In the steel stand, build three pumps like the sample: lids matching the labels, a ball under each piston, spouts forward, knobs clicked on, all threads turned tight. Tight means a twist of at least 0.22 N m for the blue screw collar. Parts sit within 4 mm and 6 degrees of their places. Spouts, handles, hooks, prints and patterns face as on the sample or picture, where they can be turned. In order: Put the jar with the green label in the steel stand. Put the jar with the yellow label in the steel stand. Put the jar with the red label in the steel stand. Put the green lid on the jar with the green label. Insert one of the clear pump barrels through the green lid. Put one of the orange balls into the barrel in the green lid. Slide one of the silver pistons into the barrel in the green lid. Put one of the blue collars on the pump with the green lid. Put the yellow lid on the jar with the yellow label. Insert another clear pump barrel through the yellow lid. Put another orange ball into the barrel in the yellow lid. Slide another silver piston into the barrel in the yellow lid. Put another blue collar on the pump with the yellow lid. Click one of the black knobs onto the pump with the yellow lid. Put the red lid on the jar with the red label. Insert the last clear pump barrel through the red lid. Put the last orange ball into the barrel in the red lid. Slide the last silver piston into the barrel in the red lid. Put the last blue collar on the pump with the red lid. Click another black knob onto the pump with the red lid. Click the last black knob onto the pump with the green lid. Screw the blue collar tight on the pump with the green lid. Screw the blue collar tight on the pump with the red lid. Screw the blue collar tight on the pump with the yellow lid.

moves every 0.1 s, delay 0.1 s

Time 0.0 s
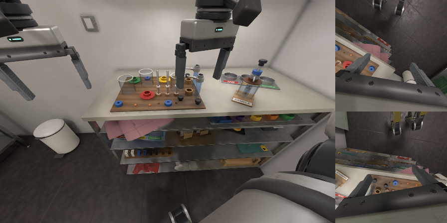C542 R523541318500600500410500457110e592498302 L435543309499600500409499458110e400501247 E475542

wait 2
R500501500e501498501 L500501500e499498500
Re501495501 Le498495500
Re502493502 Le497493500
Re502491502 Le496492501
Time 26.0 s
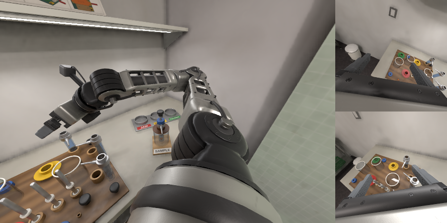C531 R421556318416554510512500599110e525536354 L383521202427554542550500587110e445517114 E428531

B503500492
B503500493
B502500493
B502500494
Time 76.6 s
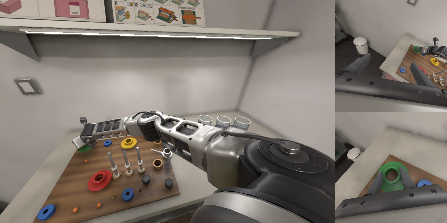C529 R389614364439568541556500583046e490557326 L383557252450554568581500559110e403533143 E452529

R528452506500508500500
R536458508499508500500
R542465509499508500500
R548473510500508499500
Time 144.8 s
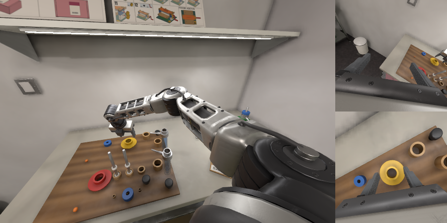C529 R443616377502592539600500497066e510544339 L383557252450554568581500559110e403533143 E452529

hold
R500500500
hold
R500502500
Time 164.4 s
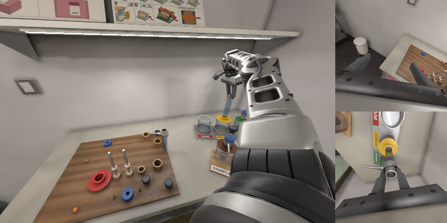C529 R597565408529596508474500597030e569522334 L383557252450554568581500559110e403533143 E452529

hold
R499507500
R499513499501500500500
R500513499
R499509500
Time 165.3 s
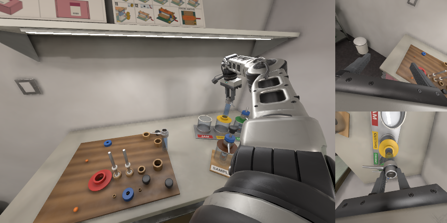C528 R597570408529595509474499597030e573523332 L383558252450554568581500559110e403533143 E452529

hold
R500504501
R500499501
R500493501
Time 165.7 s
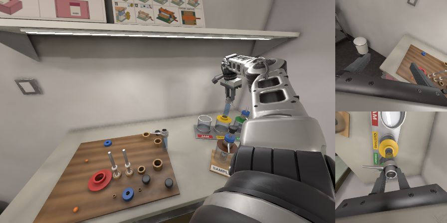C528 R597570408529595509474499597030e572523332 L383558252450554568581500559110e403533143 E452529

R500488500
R500487499
R500492500
hold
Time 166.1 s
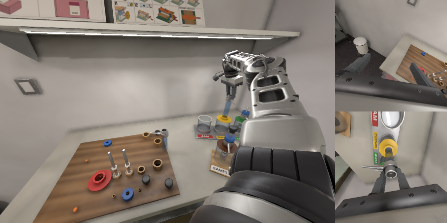C528 R597566408528596509474499597030e571521332 L383557252450554568581500559110e403533143 E452529

hold
hold
R500506499
R500512499
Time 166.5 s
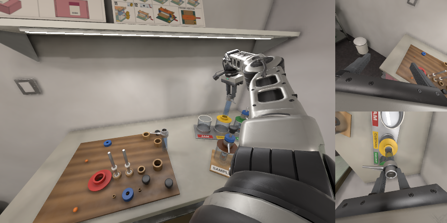C529 R597565408528596509474499597030e570521332 L383557252450554568581500559110e403533143 E452529

R500513500
R500510500
R500505500
R500501500
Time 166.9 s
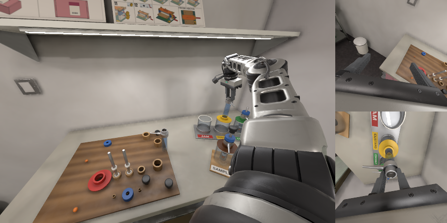C529 R597570408528596509474499597030e573523332 L383557252450554568581500559110e403533143 E452529

hold
hold
R500511500
R500524500
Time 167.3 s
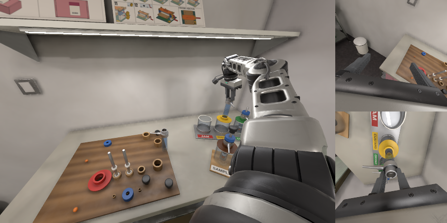C529 R597571408528596509474499597030e573523332 L383557252450554568581500559110e403533143 E452529

R500534500
R500538500
R500537499
R500532500
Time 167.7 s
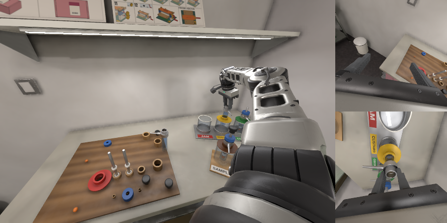C529 R597586408528596508474499597030e576528331 L383557252450554568581500559110e403533143 E452529

R500523500500500501500
R500514500
hold
R500501500
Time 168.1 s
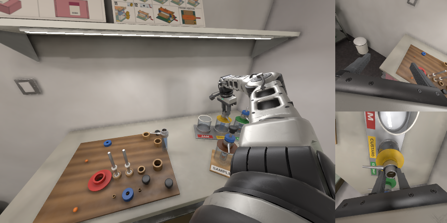C529 R597595408528596508474499597030e576532332 L383557252450554568581500559110e403533143 E452529

hold
hold
R500500500500500500517
hold
hold
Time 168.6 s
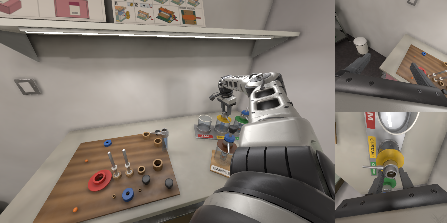C529 R597595408528596509474499597047e576532332 L383557252450554568581500559110e403533143 E452529

hold
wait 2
R500491499
R500484499
R499487500
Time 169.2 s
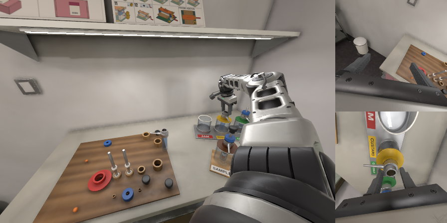C529 R597593408527596509474499597047e576531332 L383557252450554568581500559110e403533143 E452529

hold
R500500500e502505500
R500500497500500500487e508507498
R497499493
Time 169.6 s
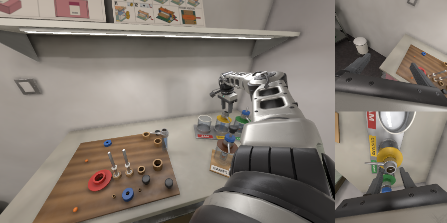C529 R597590408528596508474499597047e576531331 L383557252450554568581500559110e403533143 E452529

R493498491
R492499491e512501492
R492500492e508496494
R493498491e508494493
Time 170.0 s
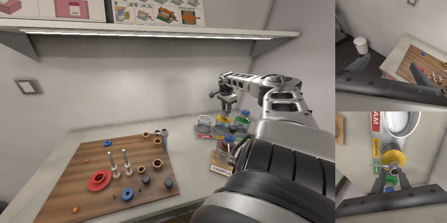C529 R594590404528596509474499597034e582533328 L383557252450554568581500559110e403533143 E452529

R490499487e509487490
R484501479
R479503470
R475504464
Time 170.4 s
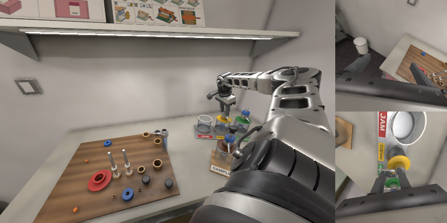C529 R588590397528596509474499597034e586527323 L383558252450554568581500559110e403533143 E452529

R471505459
R467506456
R465507456
R464507457
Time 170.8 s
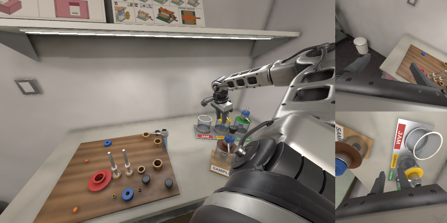C529 R576593379528596509474498597034e589514315 L383558252450554568581500559110e403533143 E452529

R464507458
R463507459
R462507459
R461507460e498504505
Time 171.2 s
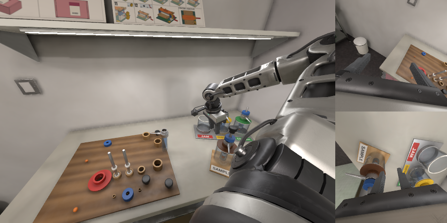C529 R560596361528596509474498597034e588508311 L383558252450554568581500559110e403533143 E452529

R461507462
R459508463499500501500
R458508464498500503500
R456508465498500505500
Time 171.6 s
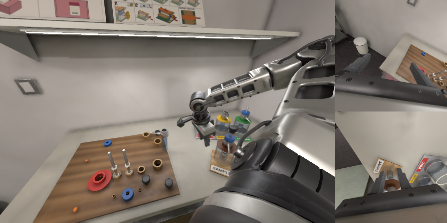C529 R542599344527596508474499596034e587511315 L383557252450554568581500559110e403533143 E452529

R454508466498500507500
R457508471498500507500
R465506477498501506500
R471505482498501506500e491581511
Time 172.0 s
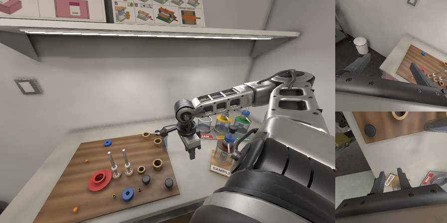C529 R524602330518598506474499597034e585529325 L383557252450554568581500559110e403533143 E452529

R470506483498501506500e481582507
R461507479498500507500e465568509
R451507475498499507500e453551513
R447507474498500508500e450533514
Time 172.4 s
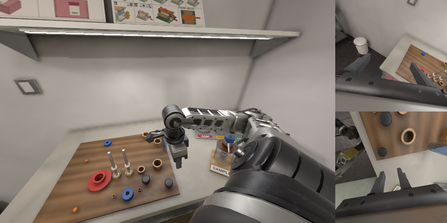C529 R508604322508600503475499597034e576562330 L383557252450554568581500559110e403533143 E452529

R447507476498500508500e451520513
R447507478498500509500e453511511
R446507479498500509500e455505509
R446507480497501509500e456502506
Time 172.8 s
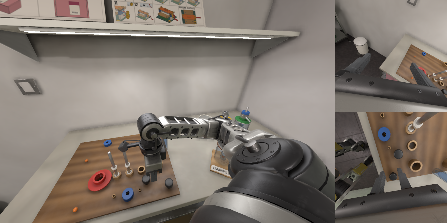C529 R485607312497600501475499597034e554572335 L383557252450554568581500559110e403533143 E452529

R446507482497501509500e458507501
R445508483497500509500e458513495
R445508484497500509500
R445508485498500509500
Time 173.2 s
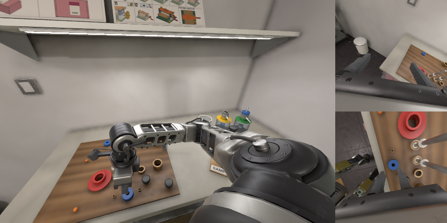C529 R461611304485599497476499597034e535576336 L383557252450554568581500559110e403533143 E452529

R445509486498500509500
R444511487497500509500
R445513488497501509500
R449514489497501509500
